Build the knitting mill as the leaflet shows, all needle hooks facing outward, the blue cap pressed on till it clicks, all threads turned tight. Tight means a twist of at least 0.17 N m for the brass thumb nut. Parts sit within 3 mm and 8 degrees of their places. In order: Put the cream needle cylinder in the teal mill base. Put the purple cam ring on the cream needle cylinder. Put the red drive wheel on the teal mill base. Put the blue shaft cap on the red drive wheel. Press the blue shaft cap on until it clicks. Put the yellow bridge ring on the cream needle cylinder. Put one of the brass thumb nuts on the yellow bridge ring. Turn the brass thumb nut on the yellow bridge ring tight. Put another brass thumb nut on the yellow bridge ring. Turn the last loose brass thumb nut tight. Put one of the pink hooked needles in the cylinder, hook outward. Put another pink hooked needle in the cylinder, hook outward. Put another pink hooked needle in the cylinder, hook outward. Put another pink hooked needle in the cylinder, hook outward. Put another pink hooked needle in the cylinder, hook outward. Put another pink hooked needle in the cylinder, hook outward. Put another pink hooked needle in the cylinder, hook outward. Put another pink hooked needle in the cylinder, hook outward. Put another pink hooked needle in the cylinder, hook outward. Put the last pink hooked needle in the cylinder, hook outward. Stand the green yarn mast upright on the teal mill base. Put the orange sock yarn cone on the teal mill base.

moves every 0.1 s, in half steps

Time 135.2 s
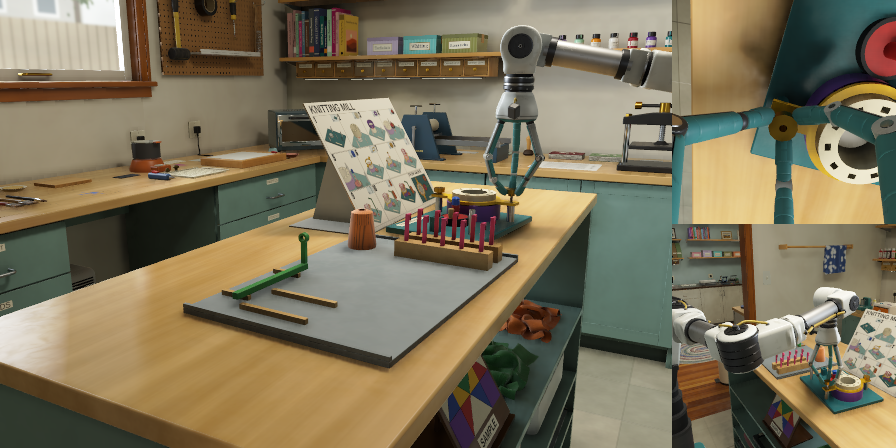C513 R595557574500600503435497576018t500485698i513507698m486508699e681500551

R501496498
hold
hold
hold
hold
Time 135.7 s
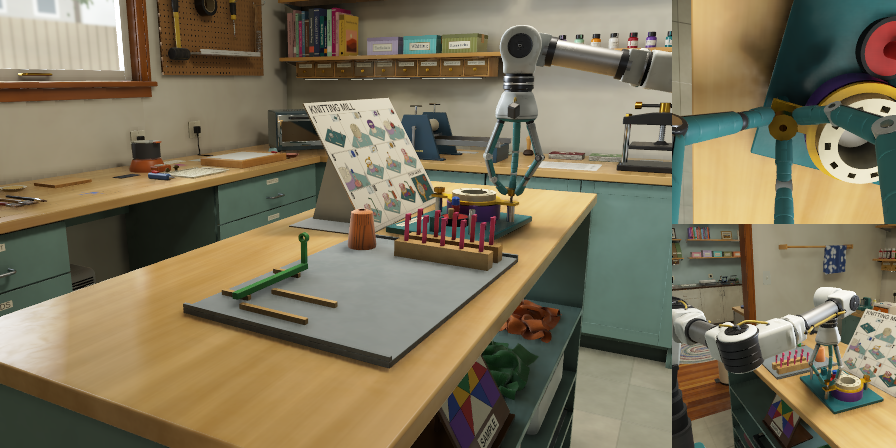C513 R595557574500600503435498576018t500484698i513507699m486508699e681500551

R502492496
R502486496
hold
hold
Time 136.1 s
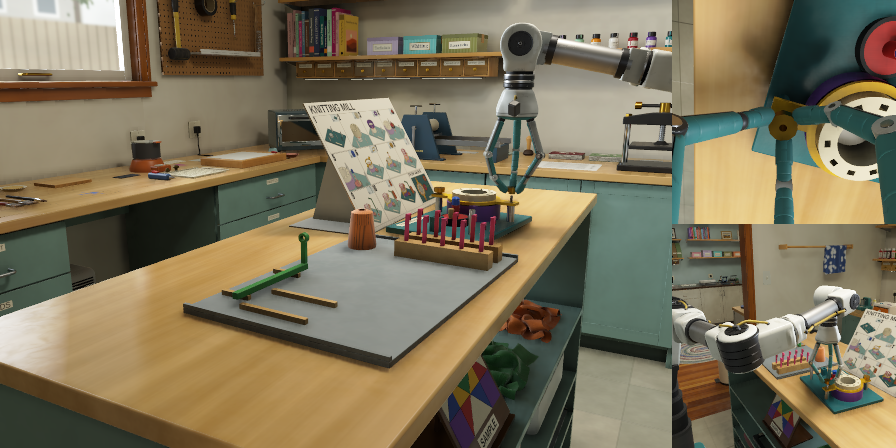C513 R595556574500600503435498576018t500484698i513507699m486508699e681500551

hold
Rt499513496i481492493m522487490
hold
hold
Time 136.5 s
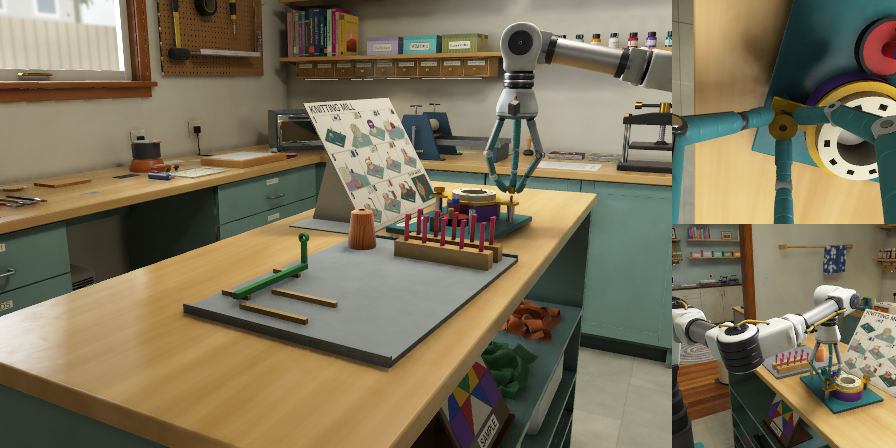C513 R595556574500600503435498576018t500484698i513508699m486508699e680500551

R501496498
R501496498497500501500
R503498499
R503502499
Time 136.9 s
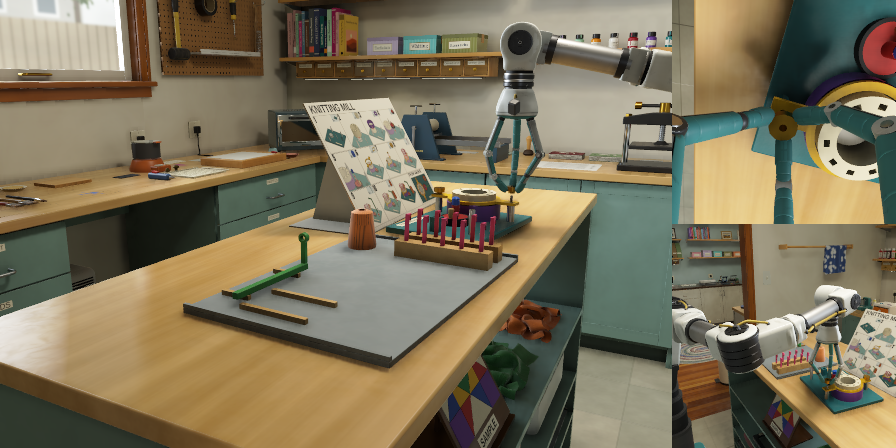C513 R595556574500600502435498576018t500484698i513508699m486508699e680500551

R503504499
R501506498
R499506497
R500508496
